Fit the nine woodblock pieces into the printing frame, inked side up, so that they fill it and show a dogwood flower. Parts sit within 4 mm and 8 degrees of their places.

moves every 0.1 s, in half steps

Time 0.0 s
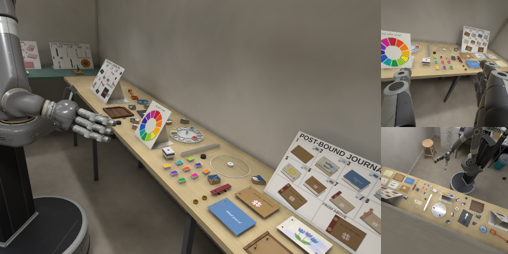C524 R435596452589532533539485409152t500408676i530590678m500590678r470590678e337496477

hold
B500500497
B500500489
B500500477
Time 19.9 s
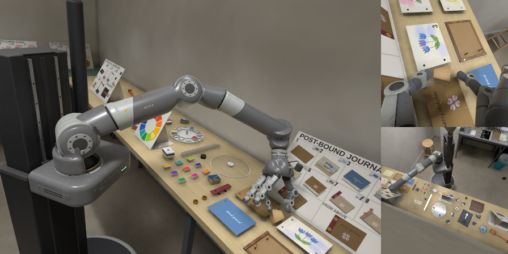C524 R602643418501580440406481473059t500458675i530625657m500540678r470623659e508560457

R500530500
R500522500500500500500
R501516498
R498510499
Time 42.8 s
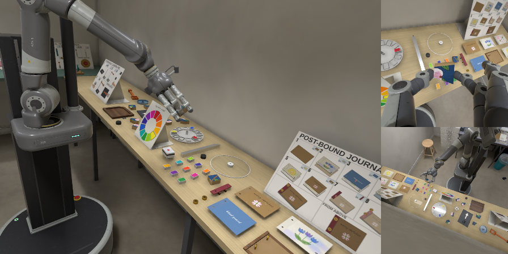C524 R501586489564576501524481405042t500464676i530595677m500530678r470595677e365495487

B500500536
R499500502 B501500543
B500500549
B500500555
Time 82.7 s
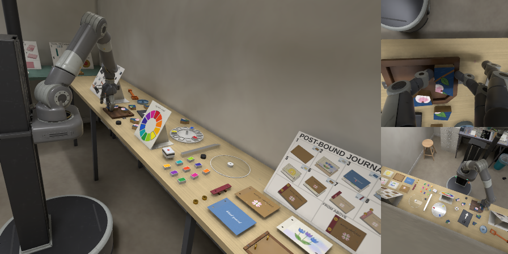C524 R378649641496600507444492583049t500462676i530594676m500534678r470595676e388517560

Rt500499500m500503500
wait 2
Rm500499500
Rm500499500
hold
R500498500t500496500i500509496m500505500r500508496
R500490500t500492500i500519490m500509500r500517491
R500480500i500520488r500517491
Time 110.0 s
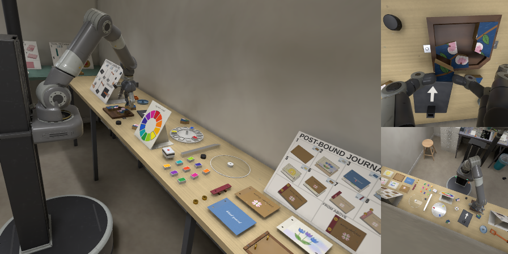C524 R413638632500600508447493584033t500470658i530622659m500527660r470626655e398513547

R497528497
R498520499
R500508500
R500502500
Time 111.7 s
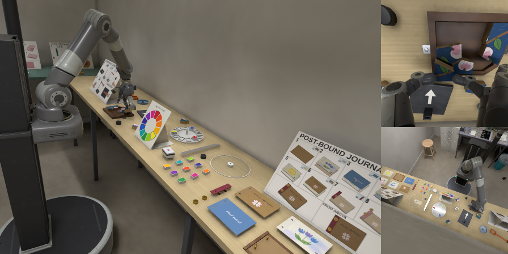C524 R413645632507599510442496581033t500470658i530622659m500527660r470626655e396513550

R498510499
R498510499
R498510499
R496510499
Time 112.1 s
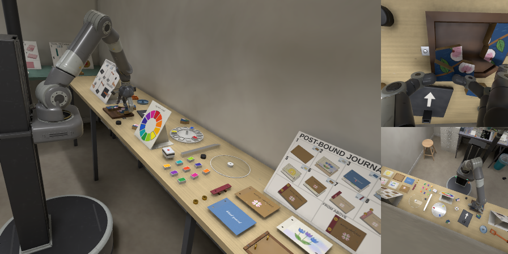C524 R412647632507599510442496581033t500470658i530622659m500527660r470626655e396514551

R496510501
R497510501
R500508500
R503506499
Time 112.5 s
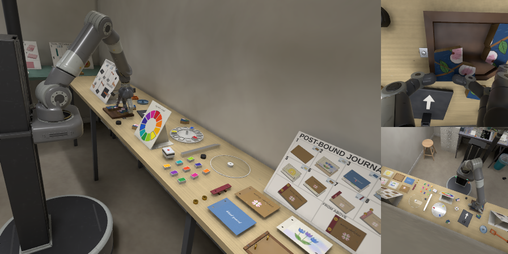C524 R412649632507599510442496581033t500470658i530622659m500527660r470626655e396515552

hold
R503504499
R501504498
hold
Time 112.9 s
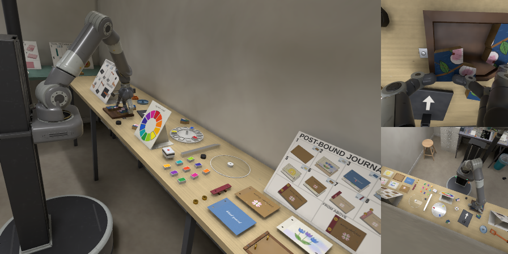C524 R412650632507599510442496581033t500470658i530622659m500527660r470626655e397515552

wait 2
Rt500504498i500502498m500493497r500499501
Rt500501500i500501500m500499500r500500501
Rt500498500m500501500r500500499
Rt500497500i500501499m500502500
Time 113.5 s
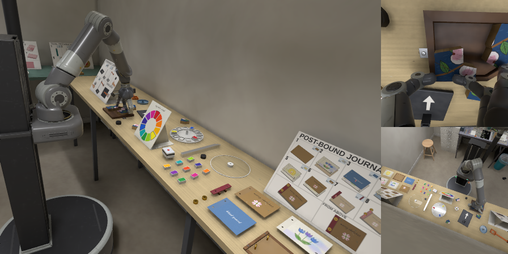C524 R412650632507599510442496581034t500470658i530622659m500527660r470626656e397515552

Ri500500501m500502500r500502498
Ri500498502r500502498
R499500502i500499501m500502500r500504496
Rr500503497
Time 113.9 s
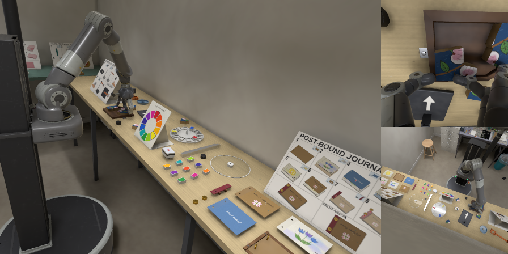C524 R412650632507599510442496581037t500468658i530621661m500529660r470625657e397515552

Ri500502498r500502497
Rr500502498
Rm500501501r500502497
R500496500t500495501m500507502r500503497
R500488500i500504496m500508502r500505495
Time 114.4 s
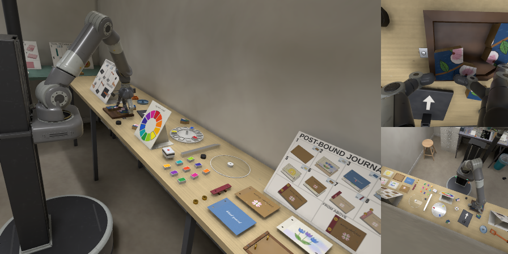C524 R412649632507599510442496581043t500466658i530620661m500532661r470623659e397515552

R509476499503500499500m500506501r500505496
R526462498507500498500t500498500m500501499r500504497
R548458494514500496500m500499499r500501499
R574466492522502490500r500499501
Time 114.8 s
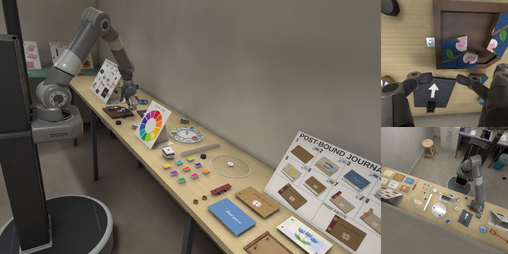C524 R420642631510598517442492581049t500463659i530619662m500535661r470626656e396511546

R590476488528502486500r500498502
R593482489531502480500
R595484490532504477500
R600486489529504475500
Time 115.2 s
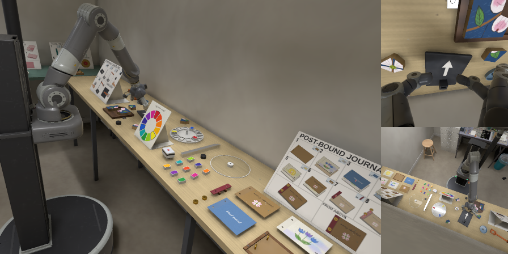C524 R438638630523590536442483580049t500463658i530619662m500535661r470625657e395508538

R606486489522504476500
R612484491514504481500
R607484493504506489500
R594488494495506496500e545518495
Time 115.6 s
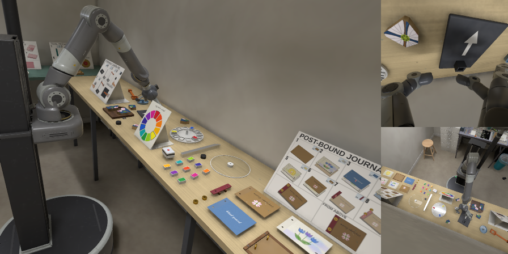C524 R465634627536583543443483580049t500463658i530619662m500535661r470625657e398509538

R575490496489504503500e550522493
R570492497486502506500e552526493
R578490497481502513500e557536505
R586490499475504519500e561548521
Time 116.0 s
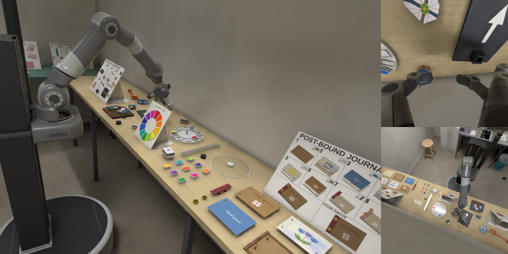C524 R479633626532589533445489583049t500463658i530619662m500535661r470625657e410515537

R579492502476502522500e563558528
R570496499479502521500
R564496497479502521500
R555498498481502519500
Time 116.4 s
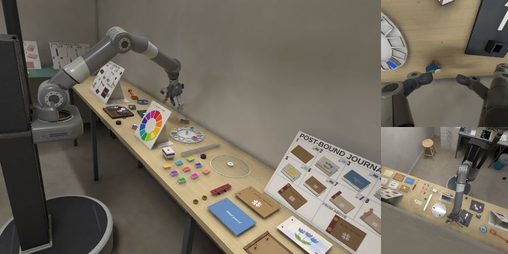C524 R496631626515598515447495585049t500463658i530619662m500535661r470625657e423529544

R551502499485502516500
R547502498485502514500
R544504499488502513500
R539514502490502512500
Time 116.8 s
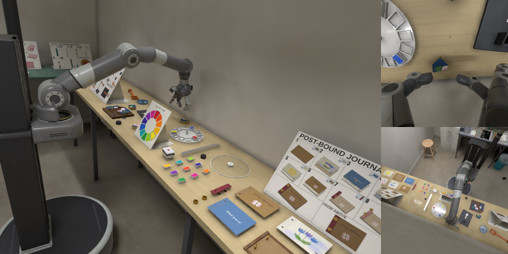C524 R506632625504600505449497586049t500463658i530619662m500535661r470625657e431546553

R534524500491500510500
R525526499494500506500
R513524500
R504518499498502499500
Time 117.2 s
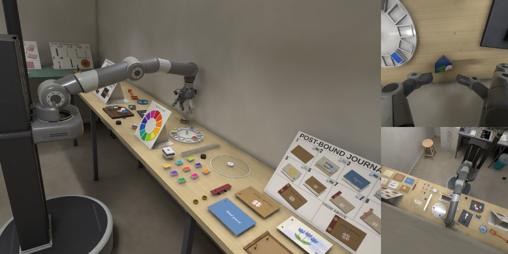C524 R510637625499600502449498586049t500463658i530619662m500535661r470625657e435563560

hold
R502504501
R501500498500500500500
R501500498
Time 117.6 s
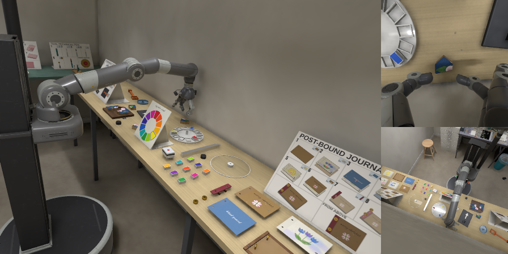C524 R510638625499600501449499586049t500463658i530619662m500535661r470625657e435565560

hold
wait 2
R500506500t500497505m500504506
R501516498t500496506
R499528497
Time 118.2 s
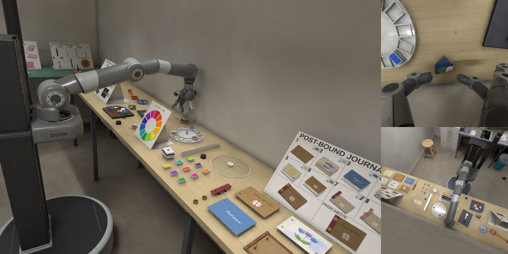C524 R510640625499600501449499586054t500461662i530619662m500539665r470625657e436565560

R498534499
R499536502
R500536500
R500532500
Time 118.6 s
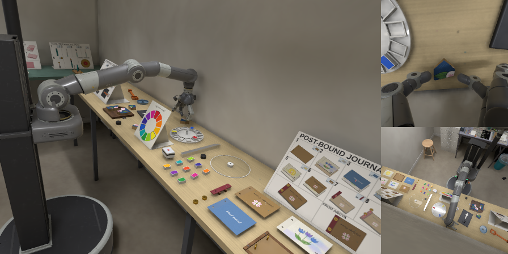C524 R510647625499600501449499586057t500459665i530619662m500539666r470625657e436567560

R500524500
R500516500
R500508500
R500504500
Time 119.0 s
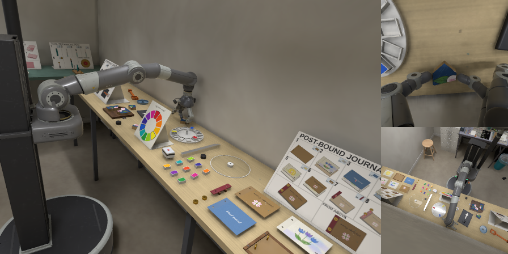C524 R510652624499600501449499586057t500459665i530619662m500539666r470625657e437568560

hold
hold
R500498500
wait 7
Rt500508494i500505495m500491494
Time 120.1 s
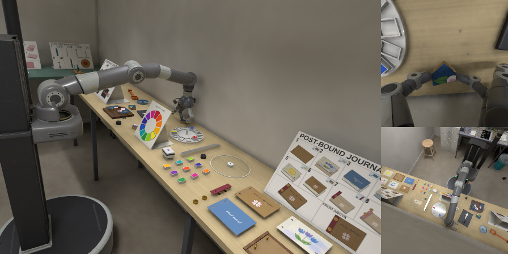C524 R510652625499600501449499586057t500459664i530619662m500539666r470625657e437568560

Rt500512493m500487493
hold
Rt500499502m500500501
R500502500i500503497m500499501r500498502
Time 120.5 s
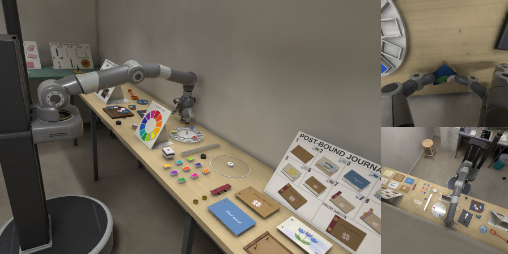C524 R510652625499600501449499586043t500466660i530619662m500532662r470625657e437568560

Rt500498502i500501499m500497499r500496504
Rm500498498r500495504
Rt500502498
R500502500t500505495i500502498m500495497r500498502
Rr500496503
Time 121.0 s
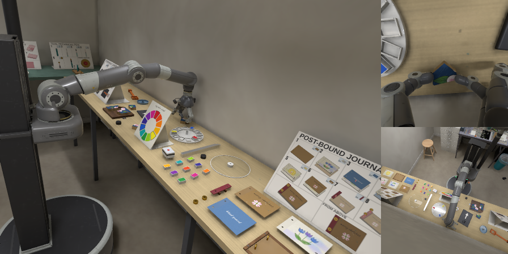C524 R510652625499600501449499586044t500464660i530616664m500532661r470620661e437568560

Rt500504497m500495498
Ri500504497m500494498r500498502
Rt500505498i500504497m500493497r500497502
Ri500503498m500492497r500496502
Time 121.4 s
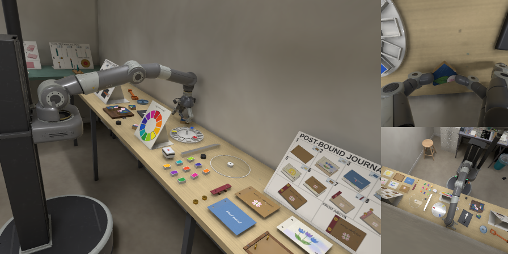C524 R510652625499600501449499586045t500465658i530615665m500533661r470617664e437568560

R497500501t500506498r500498502
Ri500499501m500491497r500496503
Ri500498501m500490496r500495503
Rt500507497i500498502m500489496r500499500
